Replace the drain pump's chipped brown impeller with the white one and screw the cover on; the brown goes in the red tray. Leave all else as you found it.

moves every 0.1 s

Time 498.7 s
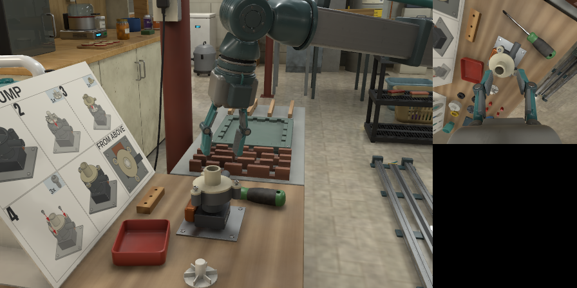C521 R501564419488599505594510531048e532512424

R487506493495498487500
R493505496497498492500
hold
R499501500
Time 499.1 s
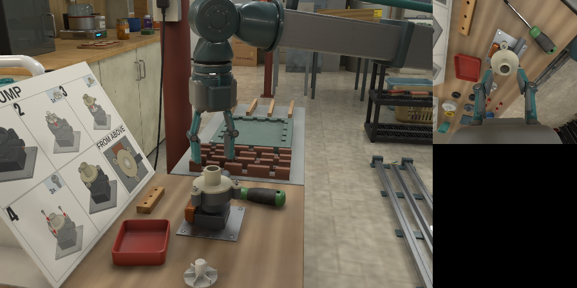C521 R498566417500600500594500533048e521513424

hold
hold
R500504500
R500508500
R500514500
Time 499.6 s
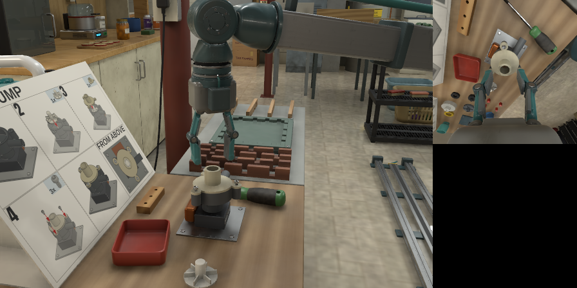C521 R498567418500600500594500533048e521514424

R500518500
R500520500
R500519500
R500514500
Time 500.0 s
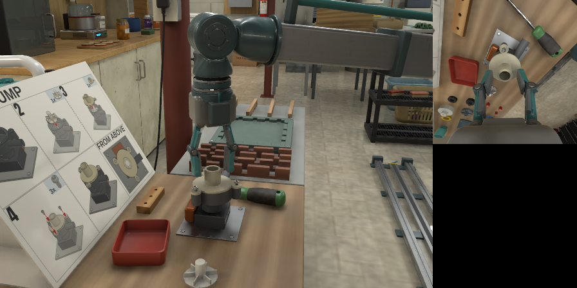C521 R498573418500600500594500533048e521519424

R500509500
hold
hold
R500501500
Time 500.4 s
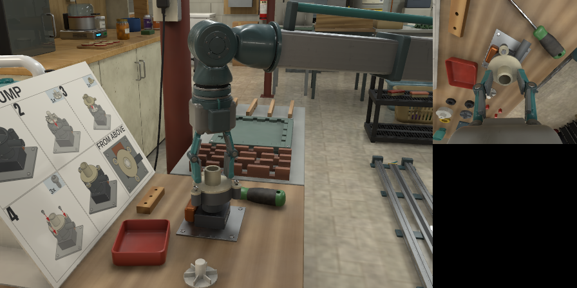C521 R498575418500600500594500533048e521521424

R500501500500501500460
R500500500500501500460
R500500500500500500460
R500500500500500500460
R500500500500500500462
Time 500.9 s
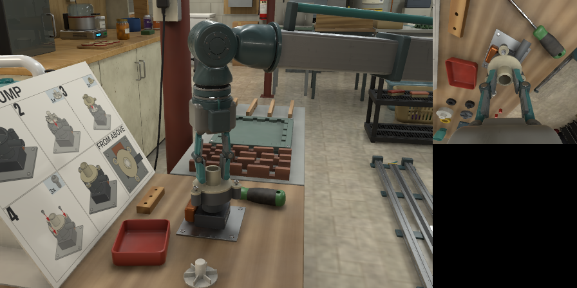C521 R498576418500600500594500533030e522521424

hold
hold
hold
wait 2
R500498500
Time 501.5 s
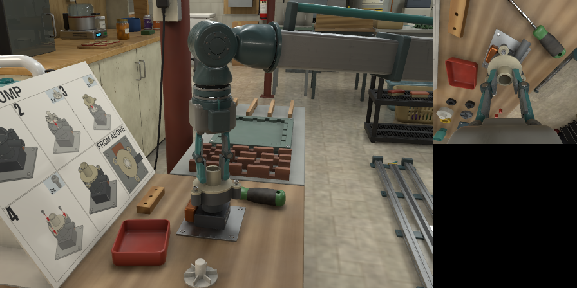C521 R498576418500600500594500533029e521521424

R500494500
R500487500
R502480500
R507474498
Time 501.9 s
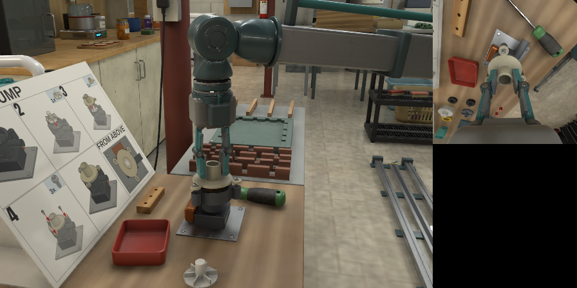C521 R498572418500600500594500533029e522518424

R515473496
R526480492
R537491489
R546506486
